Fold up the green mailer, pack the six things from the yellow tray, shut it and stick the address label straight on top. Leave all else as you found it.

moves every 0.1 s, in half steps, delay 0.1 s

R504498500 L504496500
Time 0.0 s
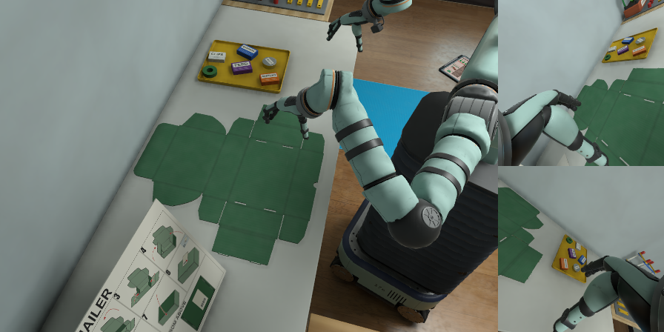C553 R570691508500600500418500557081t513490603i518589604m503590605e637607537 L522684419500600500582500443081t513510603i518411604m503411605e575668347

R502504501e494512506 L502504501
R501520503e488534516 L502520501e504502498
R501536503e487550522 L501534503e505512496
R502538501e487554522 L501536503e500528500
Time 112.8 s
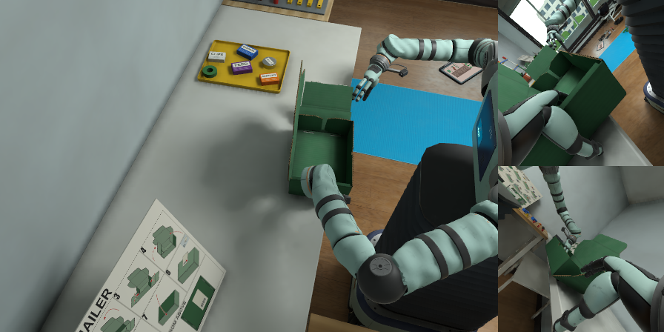C553 R590739500461580453449439438081t513490603i518588605m504585605e689716531 L550751418499600499476498403060t513498604i519425605m503426605e563690329

R461468453491494506500t500503501i500496500
R460470450491494506500t500503501i500498500 Li500502500
R459474447491494506500t500512502i500495501m499498500 Lm502496501
R460482446491496506500t500524502i499489502m499494500 Li500501500m502495501
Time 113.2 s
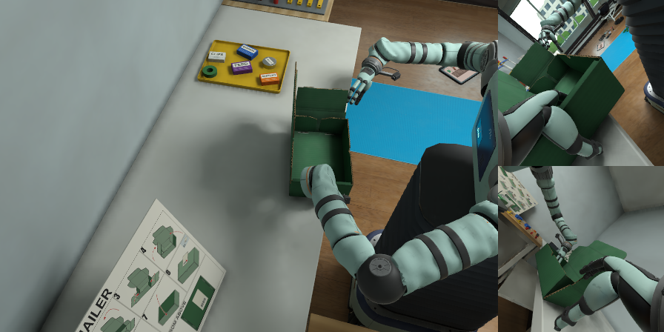C553 R582733490460574446456433441075t513494605i518583605m504581605e681720531 L550751418499600499477499403059t513497604i518425605m503426605e563690329

R465490446492496505500t501530501i499483503m500491500 Li499501500
R467496447494498506500t500494498i499503499m500504500 Lm502495502
R467504450494498506500i499509497m500509500 Lm502495502
R471508455i499514496m500513500 Lm502494502
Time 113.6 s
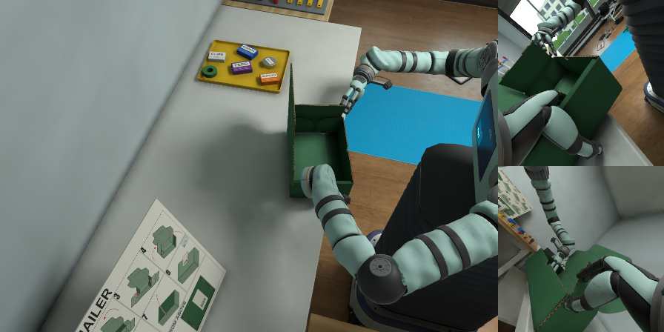C553 R574731479458569441460428443049t513511606i518572608m503573605e671725528 L550751418499600499477498403059t513497604i517425605m503426605e563690329

R475510457497500501500i498513496m501512500
R480512460497500501500i498512497m502508500 Li501500500
R483510466 Li501499500m503493501
R489504479t500499500i497510497m503500500
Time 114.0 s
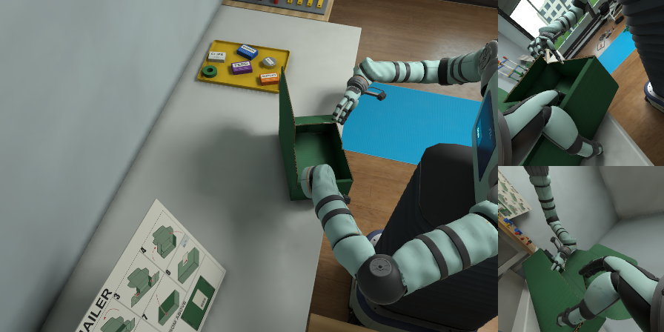C553 R569734470458567439462425445075t513497604i519580605m502589605e665730524 L549751418499600499477498403059t513497604i518426605m503426605e563690328

Rm502497500 Lm503493501
Ri497508498m502495501 Lt500500501
Rm501494501 Lm502494502
R502500501i500497501m501494501 Lt500499501i500499501
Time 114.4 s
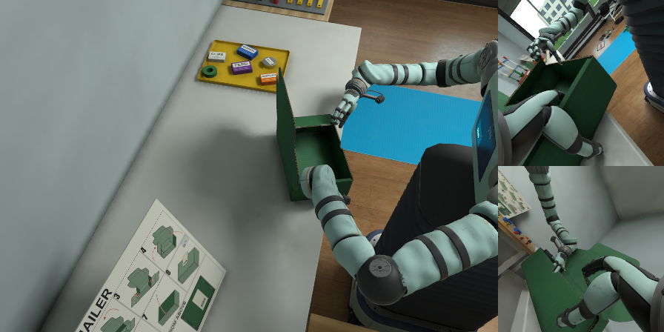C553 R568734468458567439462426445080t513496604i516590603m504587605e664731523 L549751418499600499477499403061t513498605i518425605m504424605e563690328

Ri502493502m500494501 Lt500499500
Ri502493502m500493501
Ri501495502m500493501
Ri500496501m500494500 Li500500499m501495501
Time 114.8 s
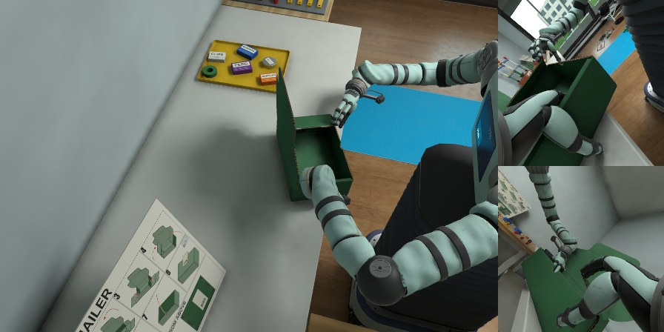C553 R568734468458567439462426445076t513496604i518585604m504584605e664731523 L549751418499600499477499403060t513497605i518424606m504423605e563690328

Ri500496501
hold
Ri500497501m499497500
Rm499498500
R508498498500504500500e508496502
